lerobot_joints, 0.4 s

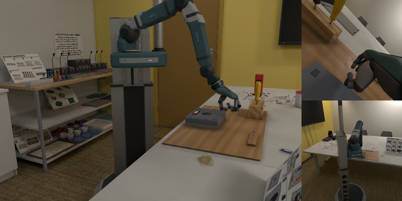R joints -61 60 105 -22 0, 320 491 70, 0 0 -100, 49 87 0, 7, tips 18 31 106, 18 63 108, 6 43 74. Torso joints 737. Base. Camera 1514 38 416, -97 5 -22, 5 100 -1
{"j1.pos": -60.5, "j2.pos": 59.6, "j3.pos": 105.0, "j4.pos": -21.6, "j5.pos": -0.3, "grip.pos": 8, "thumb_x.pos": 17.5, "thumb_y.pos": 30.8, "thumb_z.pos": 106.2, "index_x.pos": 18.0, "index_y.pos": 63.2, "index_z.pos": 107.5, "middle_x.pos": 6.1, "middle_y.pos": 43.3, "middle_z.pos": 74.0, "t1.pos": 737.1, "forward.pos": 0.0, "left.pos": 0.0, "turn_left.pos": 0.0}

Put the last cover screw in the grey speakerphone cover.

{"j1.pos": -54.6, "j2.pos": 65.6, "j3.pos": 87.8, "j4.pos": -9.0, "j5.pos": -0.4, "grip.pos": 8, "thumb_x.pos": 17.6, "thumb_y.pos": 30.3, "thumb_z.pos": 106.6, "index_x.pos": 17.9, "index_y.pos": 63.0, "index_z.pos": 107.4, "middle_x.pos": 5.8, "middle_y.pos": 43.7, "middle_z.pos": 73.8, "t1.pos": 737.1, "forward.pos": 0.0, "left.pos": 0.0, "turn_left.pos": 0.0}
